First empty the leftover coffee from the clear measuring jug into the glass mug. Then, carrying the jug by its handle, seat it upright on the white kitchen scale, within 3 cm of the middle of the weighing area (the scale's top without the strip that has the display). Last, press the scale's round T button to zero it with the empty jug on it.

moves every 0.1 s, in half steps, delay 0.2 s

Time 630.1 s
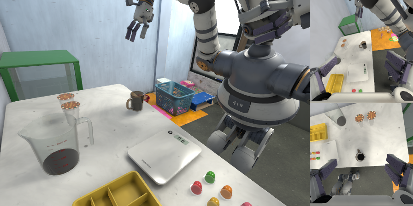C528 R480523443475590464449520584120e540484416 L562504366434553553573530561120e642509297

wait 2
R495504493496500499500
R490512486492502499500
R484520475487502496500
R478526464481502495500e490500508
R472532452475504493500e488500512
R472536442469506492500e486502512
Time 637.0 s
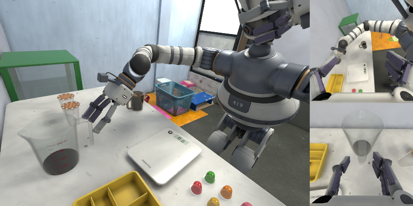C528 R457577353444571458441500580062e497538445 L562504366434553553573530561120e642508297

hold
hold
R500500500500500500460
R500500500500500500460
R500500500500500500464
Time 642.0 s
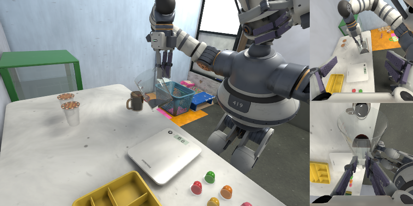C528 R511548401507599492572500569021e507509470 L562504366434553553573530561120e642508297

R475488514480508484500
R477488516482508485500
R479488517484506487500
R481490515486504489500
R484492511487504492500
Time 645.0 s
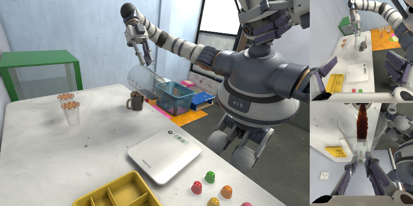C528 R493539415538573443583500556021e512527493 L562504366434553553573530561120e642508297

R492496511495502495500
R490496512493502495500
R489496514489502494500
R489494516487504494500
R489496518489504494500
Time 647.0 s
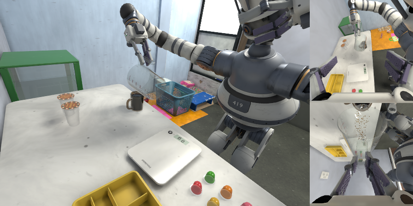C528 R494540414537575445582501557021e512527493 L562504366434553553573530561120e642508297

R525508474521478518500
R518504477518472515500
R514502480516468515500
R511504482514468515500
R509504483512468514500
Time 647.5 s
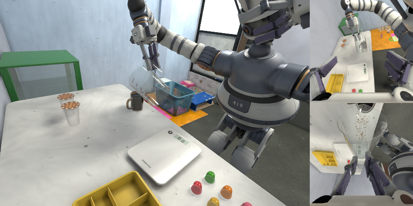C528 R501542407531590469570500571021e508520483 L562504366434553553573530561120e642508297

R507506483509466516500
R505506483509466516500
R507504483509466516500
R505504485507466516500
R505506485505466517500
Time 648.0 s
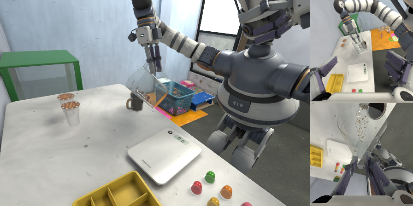C528 R503544402524596487545500589021e505514471 L562504366434553553573530561120e642508297

R503508484505466517500
R503506482505466517500
R503506484503466517500
R503506484501466516500
R503508484499464516500e497502485
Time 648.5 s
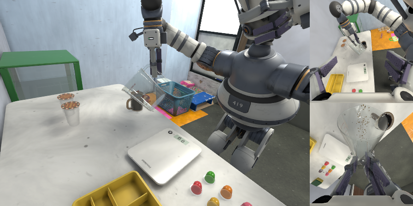C528 R504546398511599498515500599021e505510463 L562504366434553553573530561120e642508297

R501508484499464516500
R501508484499466516500
R501506484497466516500
R501508484497466518500
R501508484495466515500
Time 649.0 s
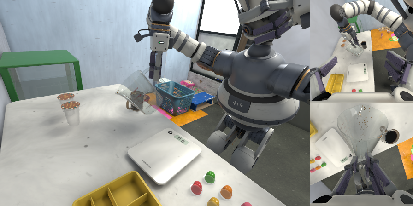C528 R504548394496600499483501598021e504510459 L562504366434553553573530561120e642508297

R501508484495466515500
R501508484493464515500
R501510484493464515500
R501510484492466513500
R501510484490466512500
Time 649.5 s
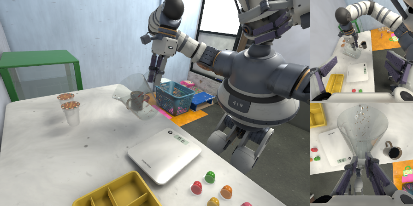C528 R505550389483598491452500588021e504510459 L562504366434553553573530561120e642508297

R501510484490464512500
R501510484490464510500
R501510484490466510500
R501510484488466510500e494526521
R501510484486464510500
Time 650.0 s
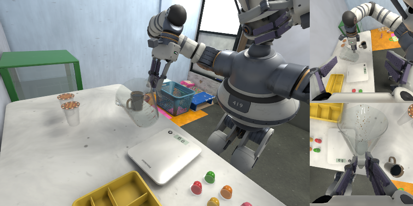C528 R505553385478595476426500568021e503514463 L562504366434553553573530561120e642508297

R501512484486464508500
R501512484486466508500
R501514484486466508500
R501512484485464505500
R501514484485464505500
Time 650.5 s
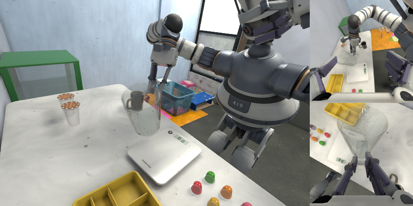C528 R505557380482589458409500541021e502520468 L562504366434553553573530561120e642508297

R500516486485466503500
R500516486485466503500
R501516484486464501500
R501518484484464501500
R500518486486468501500
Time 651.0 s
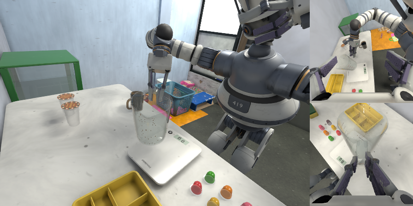C528 R505561376495582443400500509021e502528474 L562504366434553553573530561120e642508297

R501510492490480500500
hold
R500500500
hold
hold
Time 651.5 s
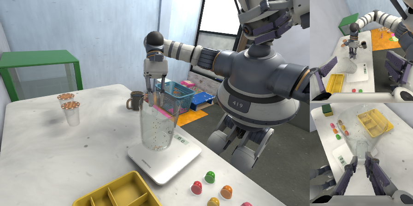C528 R506564374507577436401500489021e502532477 L562504366434553553573530561120e642508297

R501510494494486499500
R502522488488472498500
R500528488488470498500
R500528490490474498500
R501526492492482501500
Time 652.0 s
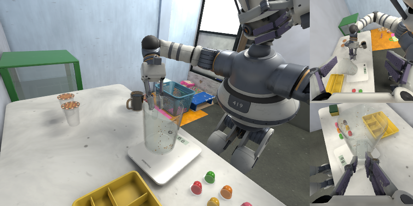C528 R506567372517574434403500476021e502535476 L562504366434553553573530561120e642508297

R501524496494490501500
R500514500498494500500
hold
hold
hold
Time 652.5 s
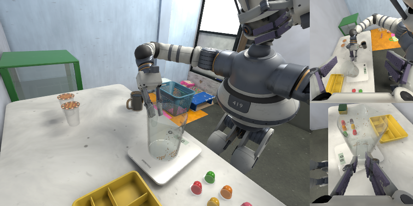C528 R506573371525571434407500464021e501539475 L562504366434553553573530561120e642508297

hold
R500500500
hold
R500504500
R500508500
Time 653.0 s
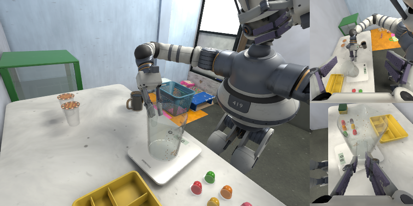C528 R506573371525571434407500464021e501539475 L562504366434553553573530561120e642508297

R500510500
R500510500
R500510500
R500510500
R500510500
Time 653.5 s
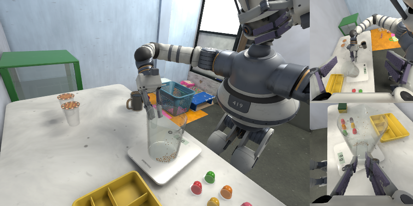C528 R506575371525571434407500464021e501540475 L562504366434553553573530561120e642508297

R500510500
R500498500
R500498500
hold
hold
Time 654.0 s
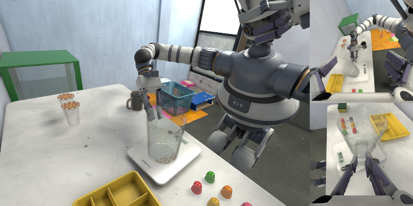C528 R506576371525571434407500464021e501540476 L562504366434553553573530561120e642508297

hold
hold
hold
hold
R500500500500500500540
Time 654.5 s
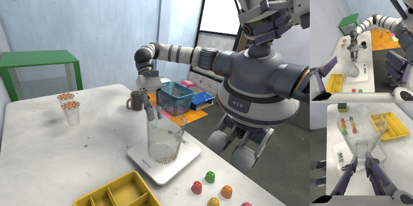C528 R506576371525571434407500464021e501540475 L562504366434553553573530561120e642508297

R500500500500500500540
R500502500500500500540
R500502500500500500540
R500502500500500500538
hold
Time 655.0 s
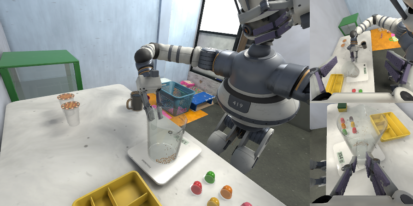C528 R506577371525571434407499464032e501540475 L562504366434553553573530561120e642508297

hold
hold
hold
R496498513
R488494534500500498497
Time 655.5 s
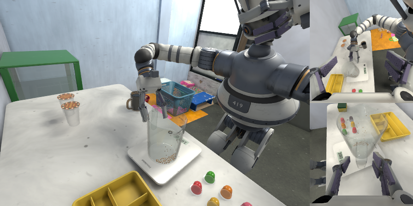C528 R506577371525571434407499464062e501540475 L562504366434553553573530561120e642508297

R480490555
R476490567500500498460
R489492563500496500460
R508498556500492500460
R530506536502488500480
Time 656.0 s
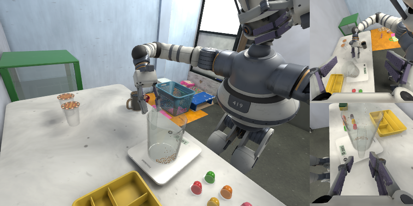C528 R502575383526570434407500464031e505540484 L562504366434553553573530561120e642508297

R547514512502484500500
R556520494502482498500
R557522486500484498500
R554524481500484500500
R551528477500486500500
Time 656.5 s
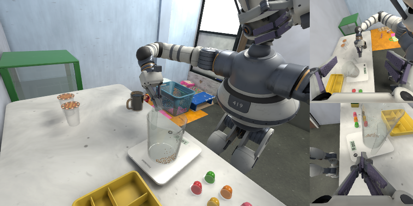C528 R512577388533571438412500453000e508541489 L562504366434553553573530561120e642508297

R544532471500488498500
R540536471500490498500
R527538472500492500500
R514538476
R505528483498498500500
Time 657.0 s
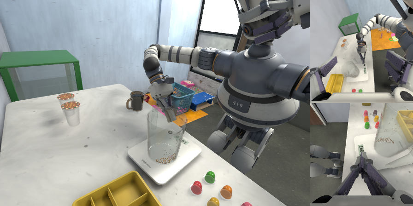C528 R524586381540571442418501443000e504543482 L562504366434553553573530561120e642508297

R501512492
R500502500500500500500
hold
hold
R500502500
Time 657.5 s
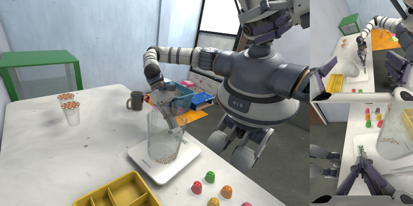C528 R525590378541571443419501442000e503545478 L562504366434553553573530561120e642508297

R500506500
R500510500
R500510500
R500508500
R500508500
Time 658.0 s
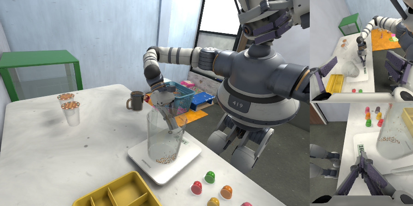C528 R525592378541571443419501442000e503545478 L562504366434553553573530561120e642508297

R498510500
R498510500
R500510500
R500510500
R500500500
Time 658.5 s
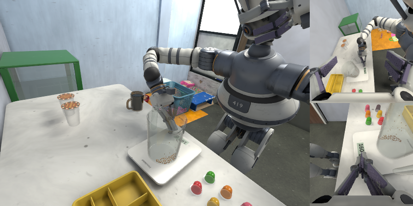C528 R525594378541571443419500442000e503546478 L562504366434553553573530561120e642508297

hold
hold
hold
hold
hold
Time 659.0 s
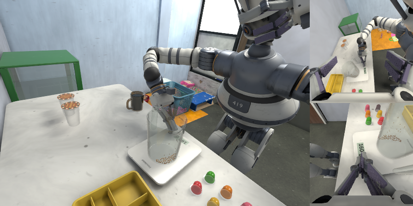C528 R525594378541571443419500442000e503546478 L562504366434553553573530561120e642508297

R500490500
R500476500
R500464500
R500460500
R500472498
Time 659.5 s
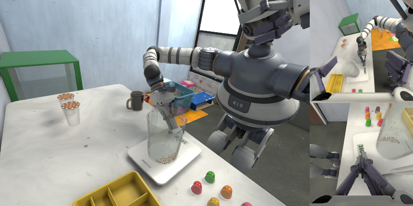C528 R525591378541571443419500442000e503545478 L562504366434553553573530561120e642508297

hold
hold
hold
R497474518500500500516
R493448539500500500540
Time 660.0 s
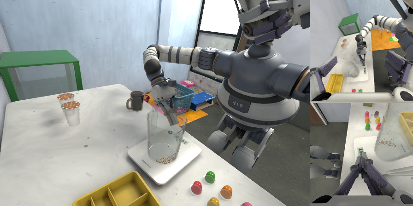C528 R525586378541571443419501442000e502543478 L562504366434553553573530561120e642508297

R490428557500500500540
R486422567500498500540
R485424574500498500540
R484432576500498498540
R486446565500498498540
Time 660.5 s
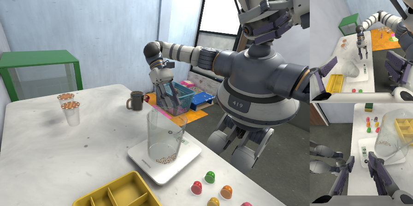C528 R522571390541571442418500442049e507539488 L562504366434553553573530561120e642508297

R490460547502498498540
R496480524502498498532
R499492508
R500498502500500500500
R500500500
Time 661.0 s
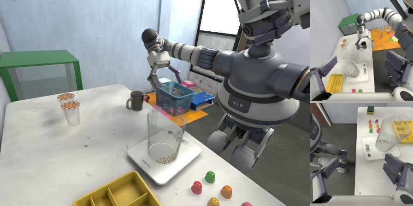C528 R520560403541571443419500442120e515537498 L562504366434553553573530561120e642508297

hold
hold
hold
hold
hold
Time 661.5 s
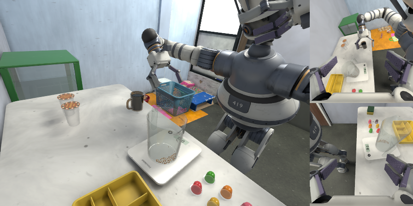C528 R520560403541571442419500442120e515537498 L562504366434553553573530561120e642508297

hold
hold
hold
hold
hold
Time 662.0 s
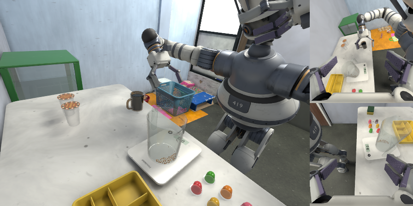C528 R520560403541571442419500442120e515537498 L562504366434553553573530561120e642508297

hold
hold
hold
hold
hold
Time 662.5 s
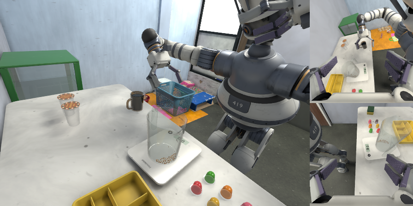C528 R520560403541571442419500442120e515537498 L562504366434553553573530561120e642508297

done
